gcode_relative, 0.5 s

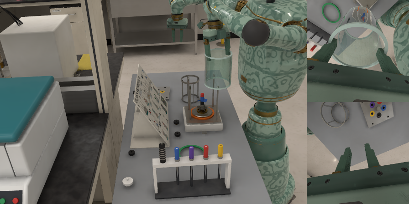R 387 -373 341, 0 0 -100, 87 -49 0, 32. L 345 121 425, -6 17 -98, -96 -28 1, 94. Base. Camera 892 1385 982, -16 -85 -50, -97 22 -6

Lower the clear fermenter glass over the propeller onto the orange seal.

T2 G91 G1 X22.3 Y-104.5 Z-31.9 A0.0 B0.2 C-33.5 S109.7
